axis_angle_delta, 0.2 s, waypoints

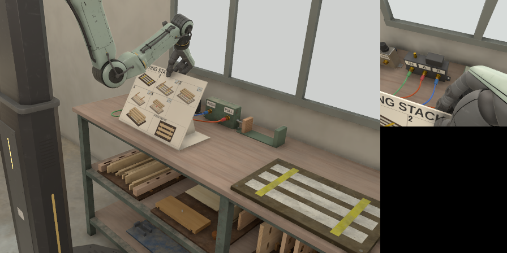R 546 54 251, -28 43 -86, 94 -5 -34, 0, tips 19 47 148, 31 63 149, 7 63 147, -14 51 67. Base. Camera -524 -1090 694, 66 63 -40, 70 -71 5

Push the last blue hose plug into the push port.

position: 0.0 8.7 0.0; rotation: 0.76 -0.21 -0.62 0.7; thumb: 0.3 2.0 -0.8; index: -0.3 -1.1 -0.5; middle: 0.0 -1.0 -0.5
base: 0.0 0.0 0.0
